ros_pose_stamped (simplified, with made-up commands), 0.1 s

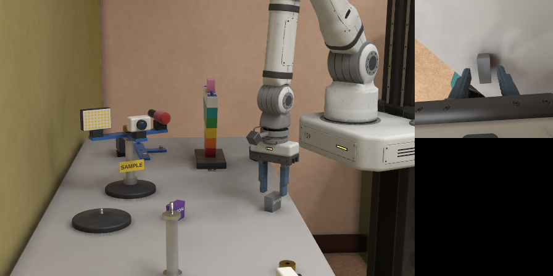R 382 127 54, 0 0 -100, 50 -87 0, 44. Base. Camera 1187 1431 533, -42 -88 -22, -90 43 0
pose: {position: {x: 0.3817, y: 0.1266, z: 0.0536}, orientation: {x: -0.966, y: -0.257, z: 0.001, w: 0.000}}
gripper: {position: 0.0436}
base: {forward: 0.0000, left: 0.0000, turn_left: 0.000}

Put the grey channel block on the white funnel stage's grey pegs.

pose: {position: {x: 0.3819, y: 0.1266, z: 0.0344}, orientation: {x: -0.966, y: -0.257, z: 0.001, w: 0.000}}
gripper: {position: 0.0036}
base: {forward: -0.0002, left: 0.0000, turn_left: 0.000}
